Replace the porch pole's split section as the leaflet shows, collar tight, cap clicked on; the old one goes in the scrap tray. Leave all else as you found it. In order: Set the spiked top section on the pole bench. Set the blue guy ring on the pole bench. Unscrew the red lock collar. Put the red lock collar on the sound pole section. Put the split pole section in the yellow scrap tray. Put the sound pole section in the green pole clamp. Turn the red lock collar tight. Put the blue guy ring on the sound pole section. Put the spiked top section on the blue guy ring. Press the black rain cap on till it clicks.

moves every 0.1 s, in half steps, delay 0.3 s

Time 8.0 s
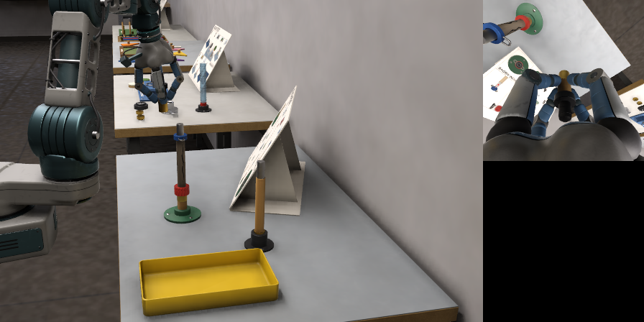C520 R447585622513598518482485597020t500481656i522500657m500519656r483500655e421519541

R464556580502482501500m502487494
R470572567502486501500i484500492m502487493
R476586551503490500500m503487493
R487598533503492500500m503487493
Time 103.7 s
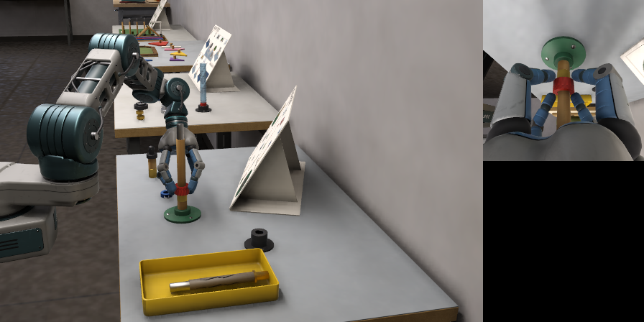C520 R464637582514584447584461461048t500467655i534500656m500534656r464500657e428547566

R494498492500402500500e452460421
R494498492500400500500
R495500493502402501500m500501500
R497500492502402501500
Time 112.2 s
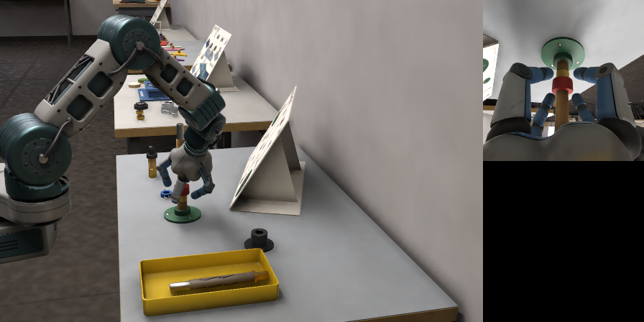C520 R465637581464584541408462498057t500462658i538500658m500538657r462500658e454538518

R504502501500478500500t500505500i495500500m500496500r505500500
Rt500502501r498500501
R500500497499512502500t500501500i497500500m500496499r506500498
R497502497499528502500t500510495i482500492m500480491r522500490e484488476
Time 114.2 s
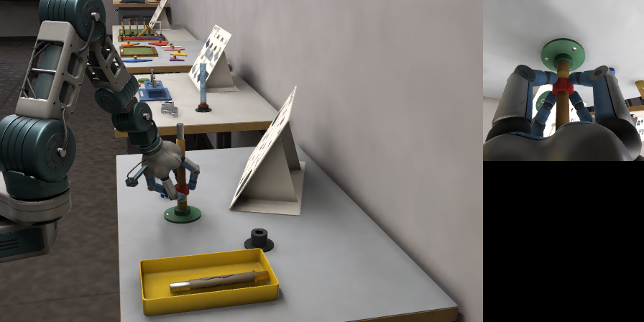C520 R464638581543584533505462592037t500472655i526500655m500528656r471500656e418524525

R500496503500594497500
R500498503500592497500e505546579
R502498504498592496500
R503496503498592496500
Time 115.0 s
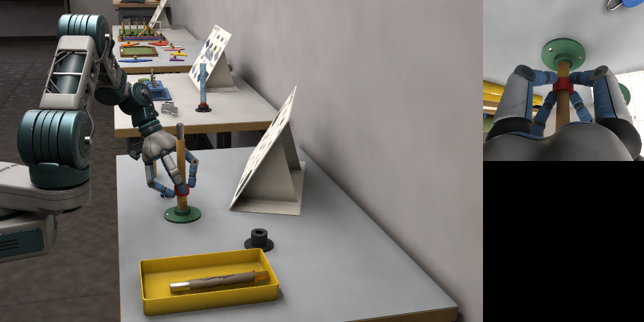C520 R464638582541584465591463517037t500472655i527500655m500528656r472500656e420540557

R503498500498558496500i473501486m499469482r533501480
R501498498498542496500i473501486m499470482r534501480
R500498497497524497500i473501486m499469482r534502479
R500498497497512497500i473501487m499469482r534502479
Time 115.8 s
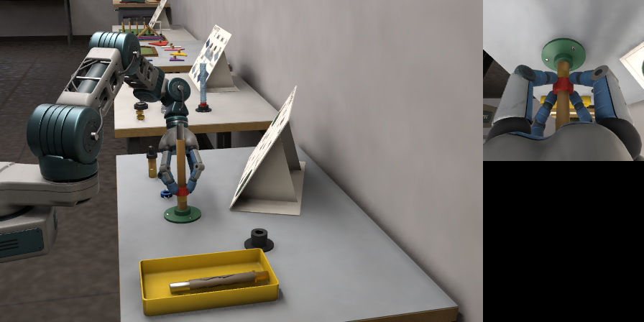C520 R464638582510585448582463456036t500473655i527500655m500527656r471500657e430548566

Rt500499500i501500500m500499500r501500500
Rt500498500i502500500m500502500r498500500
Rt500496500i503500500m500504500r496500500
Rt500489501i510500501m500512501r487500500
Rt500486502i515500501m500515501r486500500
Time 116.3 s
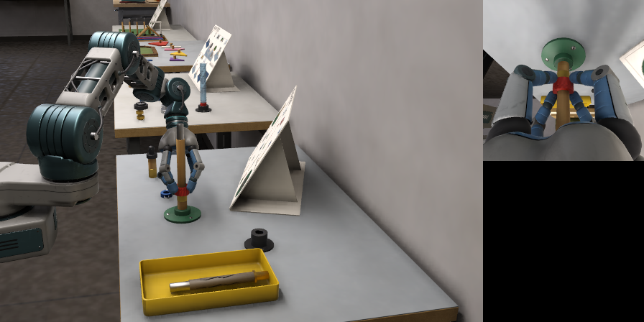C520 R464638582510584447581462455040t500470655i530500656m500529656r470500657e430548567

Rt500490502m500511501r490500500
Ri507500501
Ri502500501
Rt500499500
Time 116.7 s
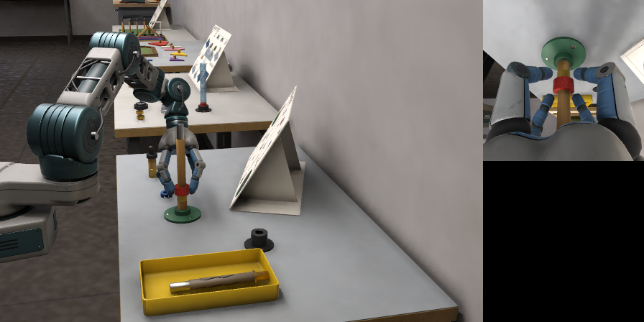C520 R464638582510584446580461455066t500457657i542500656m500543657r457500657e430548568

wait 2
R493498508500484500500t500497500i503500500m500504500r497500500e486498498
R486494517502466501500e473490495
R473492522502444501500m500503500e453480478
R463492521503424503500
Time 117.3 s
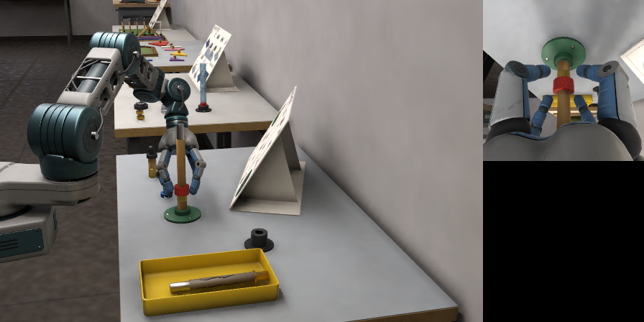C520 R464638583512584447582462458071t500455657i545500657m500545657r455500657e429548568

R450490515502410501500
R444490504501404498500
R442492484502404501500
R445492468502408504500
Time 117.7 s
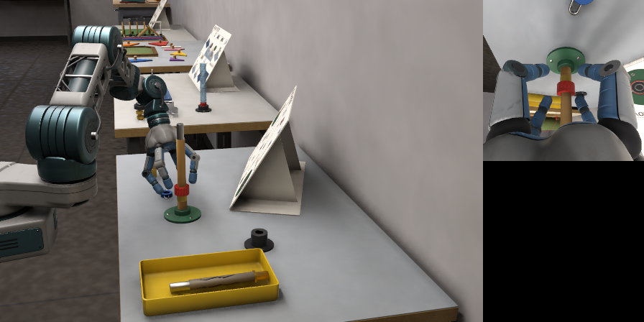C520 R457636587536585460593463504076t500453657i547500657m500547657r453500657e418542561

R453494469500416503500
R461496484499422502500e483448437
R473502519495426509500e507462471
R485506551490426515500t500504500i496500500m500496500r504500500
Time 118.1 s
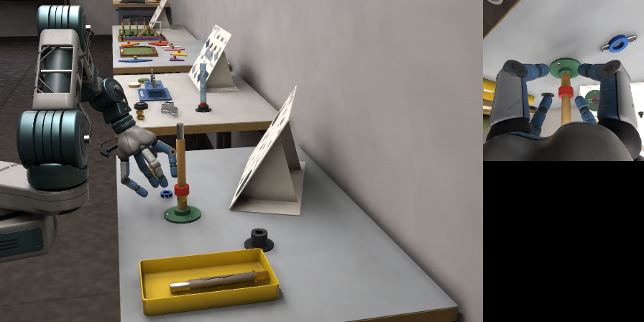C520 R446635583552585492570463561076t500453657i547500657m500547657r453500657e407529541

R501512578490422518500t500506499i491500498m500491498r510500498
R515518593493418517500t500503500i497500500m500497500r503500500
R533524596497422513500t500507499i489500498m500489498r511500498
R544526586502432510500t500499501i502500501m500502501r498500501
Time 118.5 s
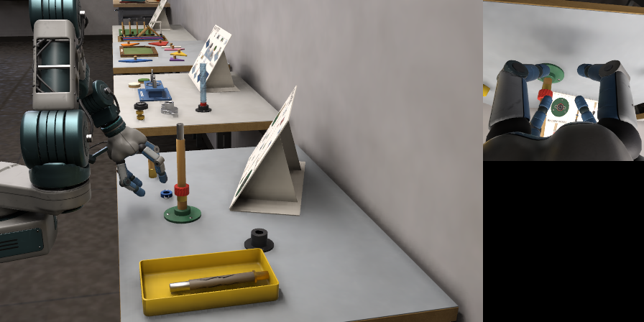C520 R442636593542589515528472592069t500456657i544500657m500544657r457500657e410524538

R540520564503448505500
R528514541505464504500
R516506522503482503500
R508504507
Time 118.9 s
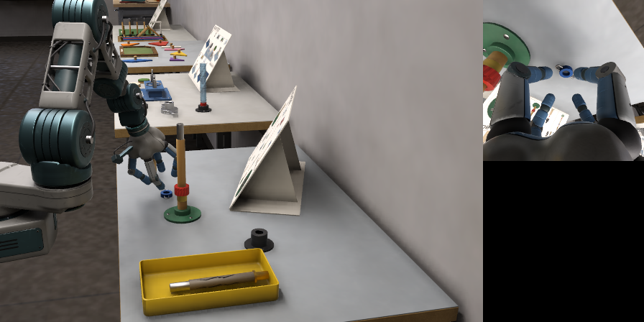C520 R449641611524592530482474595065t500458657i541500657m500541657r459500657e421528544

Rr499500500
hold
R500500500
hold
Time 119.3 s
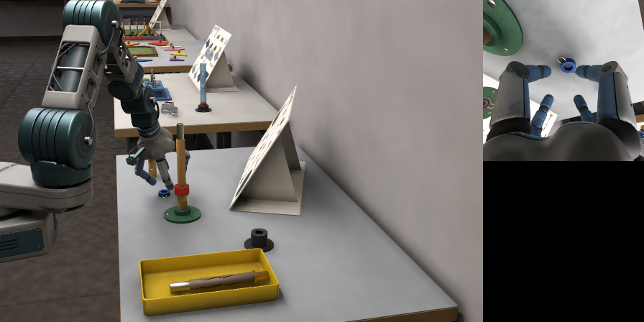C520 R451642614521592533475472593068t500457658i543500657m500543657r457500658e424529545

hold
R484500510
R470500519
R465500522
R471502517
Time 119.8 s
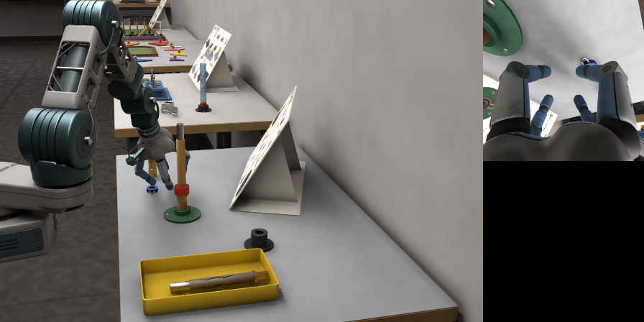C520 R450642614521592533475472593068t500457658i543500657m500543657r457500658e424529546

R484502510
R492500503
hold
hold
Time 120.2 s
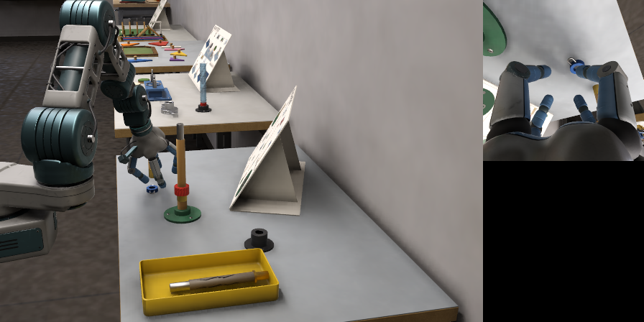C520 R444642618521592533475472593068t500457658i543500657m500543657r457500658e421530549

R499500502
hold
R500500500
hold
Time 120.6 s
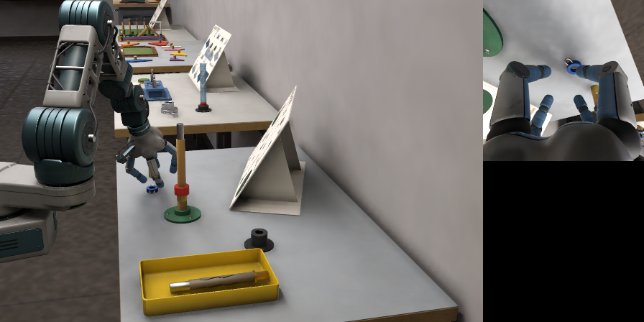C520 R443642618521592533475472593068t500457658i543500657m500543657r457500658e420529549

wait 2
R513500498
R528500492
R543500490
R549500490
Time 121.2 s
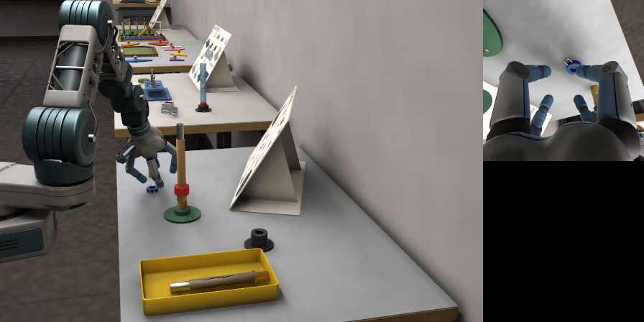C520 R444642618521592533475472593068t500457658i543500657m500543657r457500658e421530549

R542500492
R528500492
R515500495
R507500498
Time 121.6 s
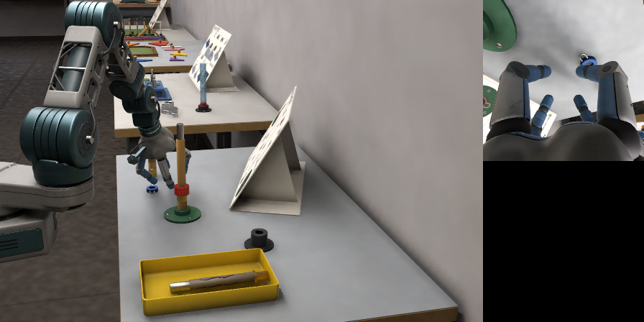C520 R453642616521592533475472593068t500457658i543500657m500543657r457500658e425530547

hold
hold
hold
R483500507
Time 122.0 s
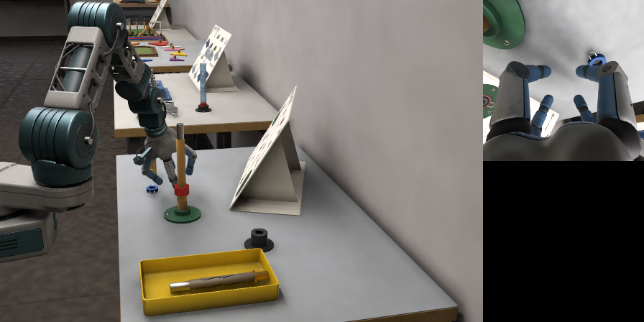C520 R455642616521592533475472593068t500457658i543500657m500543657r457500658e427530547

R464498514
R442498521e470502513
R434500524e465504512
R441500522
R459500517
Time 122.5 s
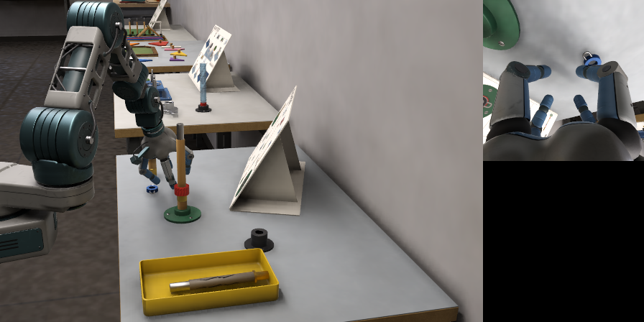C520 R450642618521592533475472593068t500457658i543500657m500543657r457500658e423530548

R479500508
R492500503
hold
hold
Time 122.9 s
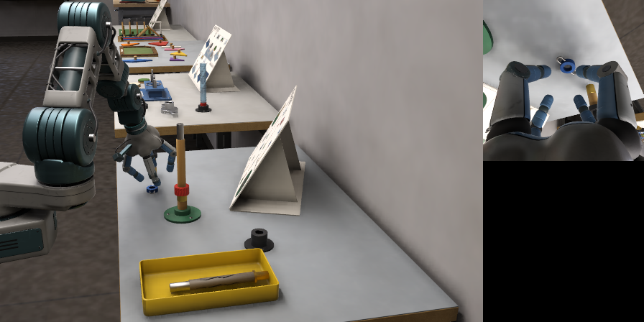C520 R439642622521592533475472593068t500457658i543500657m500543657r457500658e418531551

hold
R505510507
R509520514t500501500i499500500m500499500r501500500
R511530518t500505499i494500499m500494499r506500499
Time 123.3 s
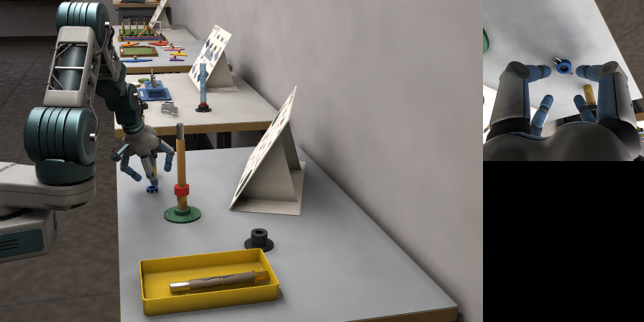C520 R439642622521592533475472593068t500457658i543500657m500543657r457500658e418531551

R511532515t500501500i499500500m500500501r501500500
R506528508i499500500m500499500r501500500
R503522503t500505500i495500500m500495500r505500500
R500514500t500512500i489500500m500488500r512500500
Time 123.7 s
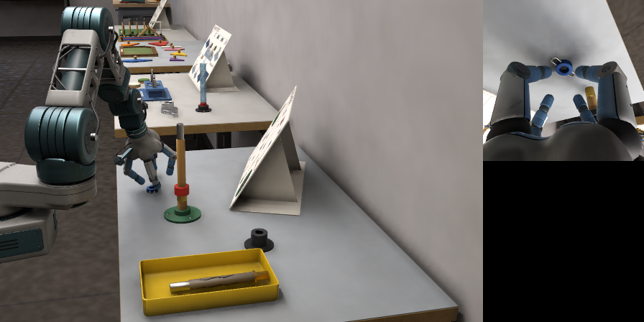C520 R441648625521592533475472593062t500460657i540500657m500541657r460500657e420535556

R500508500t500512500i489500500m500488500
Rt500501499i497500499m500497499r503500499
Rt500502497i493500497m500496497r504500497
Rt500505496i489500495m500493496r507500496
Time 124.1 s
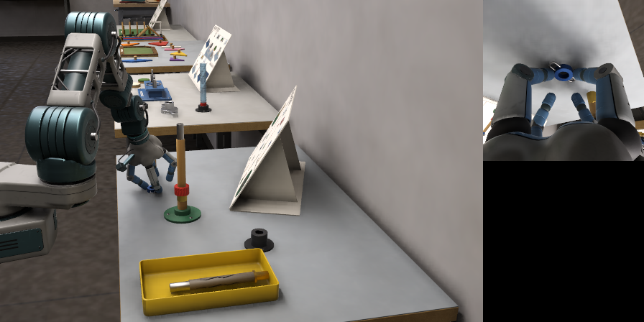C520 R441651626521592533475472593046t500467658i534500658m500532657r468500657e420536558

Rt500506498i490500496
R500500500t500507498i490500497m500494498r506500498
R500488500
R500470500
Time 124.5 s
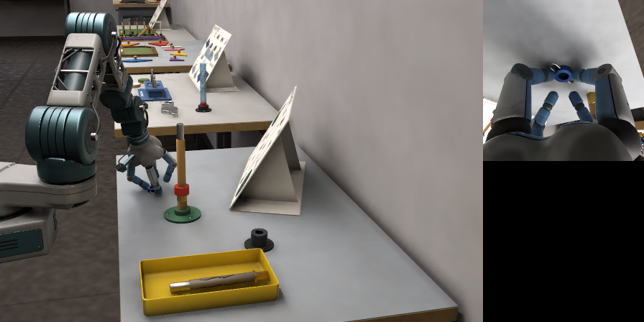C520 R441651626521592533475472593040t500467656i533500656m500526654r474500654e420537558

R500446500
R500422500
R500404500
R500396500
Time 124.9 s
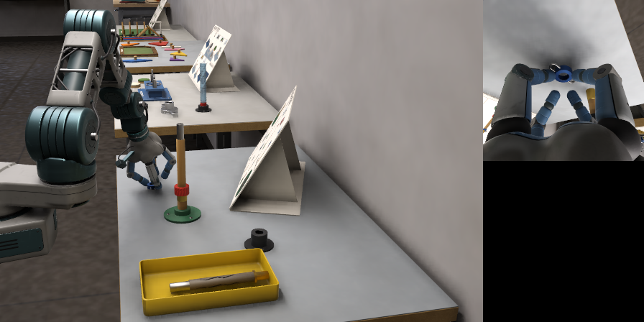C520 R441645626521592533475472593037t500467656i533500657m500523653r477500653e420533555

R500392500
R499392502
R500392500
R502392501
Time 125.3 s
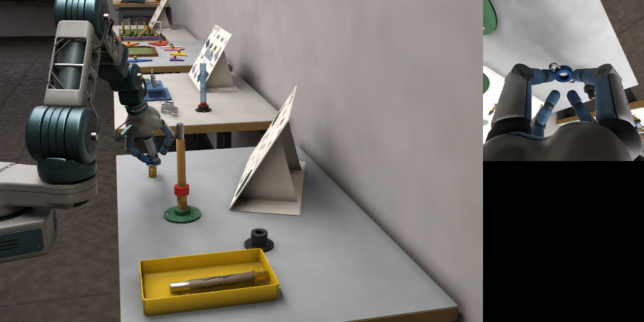C520 R441624626521592533475472593037t500467656i534500657m500523653r477500653e419524545

R504390498
R505392494498500499500
R514398478
R526408461500498500500
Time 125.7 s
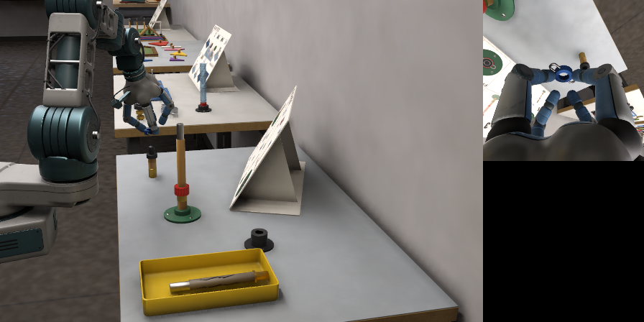C520 R441601625521592533475472593037t500467656i534500657m500523653r477500653e418518536

R540426442
R550450424500498500500t500506499i489500496
R555472416497496500500
R558490410
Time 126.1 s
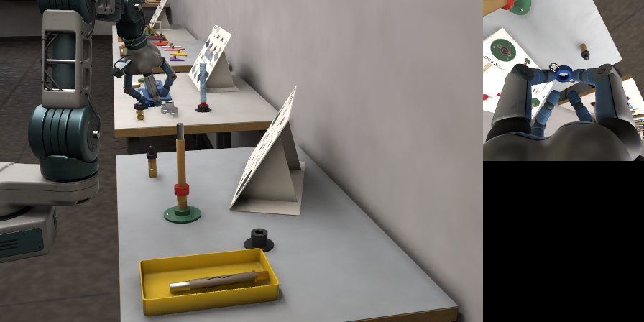C520 R446582618521592534474472592037t500467656i534500657m500523653r477500653e418514526

R558500410500498500500
R556502411500498500500
R549506423500496500500
R539514444
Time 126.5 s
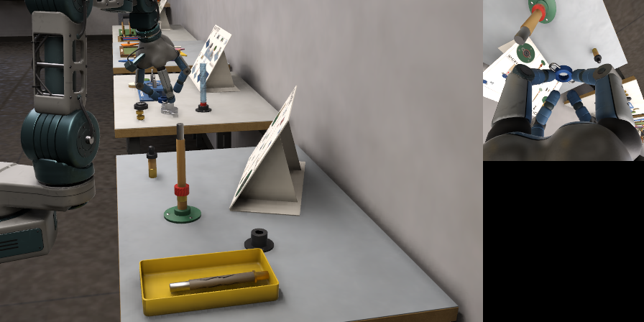C520 R458578599520592534472472592037t500467657i533500656m500523653r477500653e418513510

R523522464
R513528482499500502500
R505526494
R501514498
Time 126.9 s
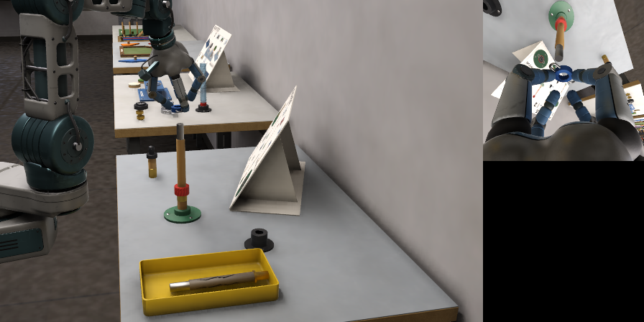C520 R466581586520592534470472591037t500467657i533500656m500523653r477500653e416513503

hold
hold
R499502502
hold
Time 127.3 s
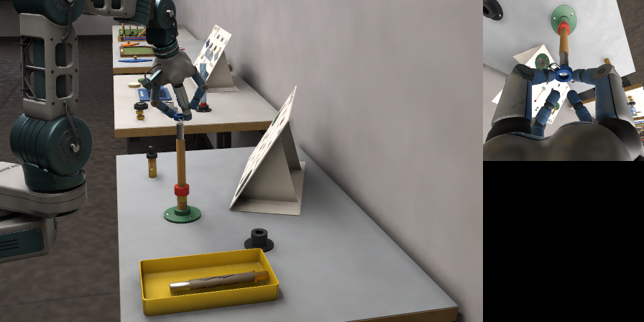C520 R467585585519592534470472591037t500467657i533500656m500523653r477500653e417513503

R500500500
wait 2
R500504500
R499510502
R499512502
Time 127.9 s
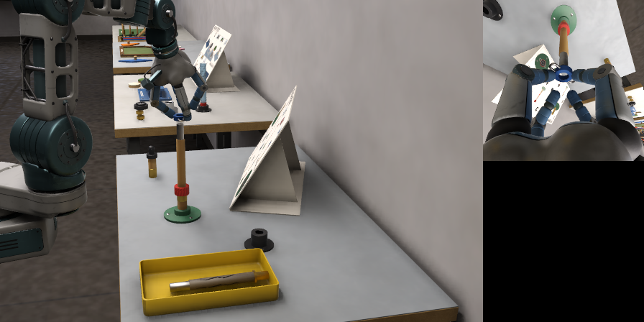C520 R467585586519592534470472591037t500467657i533500656m500523653r477500653e417513503

R502510501
R500510500
R500512500
R500520500
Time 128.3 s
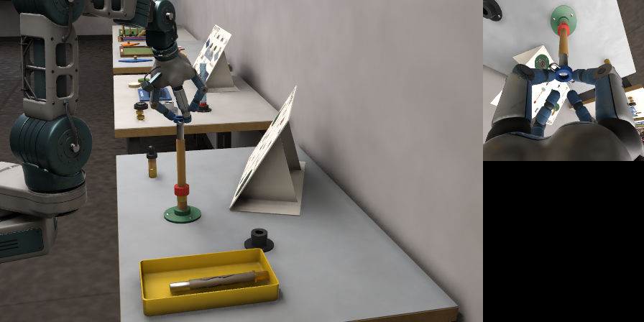C520 R467587586519592534470472591037t500467657i533500656m500523653r477500653e417513503

R500528500
R500534500
R500534500
R502530501
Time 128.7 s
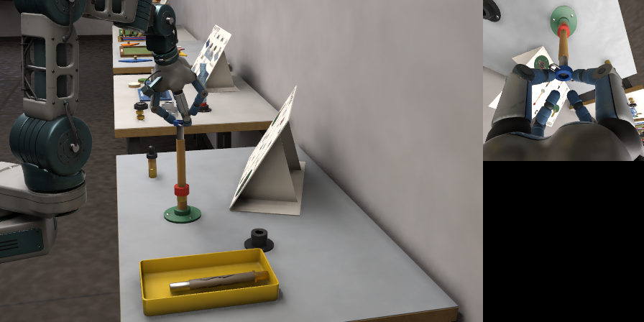C520 R467590586519592534471473592037t500467657i533500656m500523653r477500653e418513504

R502522501
R502512501
hold
hold
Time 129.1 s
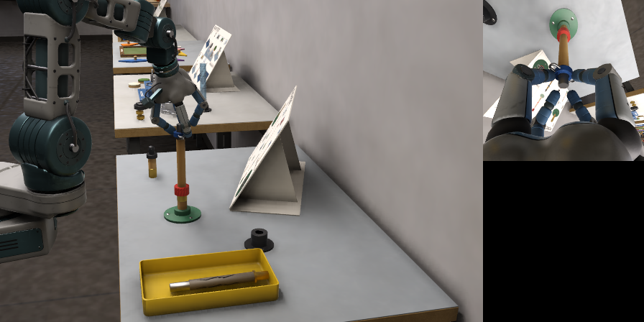C520 R467597586519592534470473592037t500467657i533500656m500523653r477500653e419513506

Rt500503499i495499498
Rt500499500i501500500
Rt500498500i502500500m500502500r498500500
Rt500496500i504500500m500505500r495500500
Rt500493500i507500500m500512502r488500502
Rt500492500i508500501m500513503r487500503
Rt500496500i504500501m500512503r488500503
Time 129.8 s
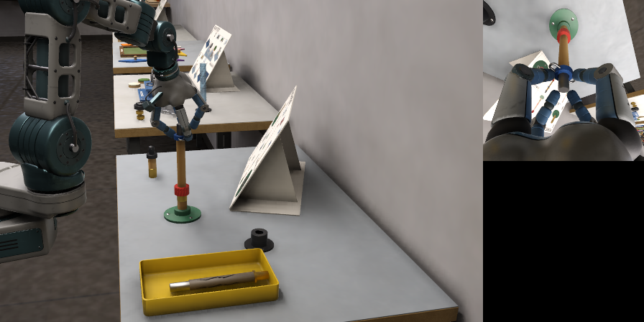C520 R467598586519592534470473592040t500465657i535500656m500524653r477500653e419513506

Rm500508502r492500502
Rt500501500i499500500
Ri499500500m500503501r497500501
hold
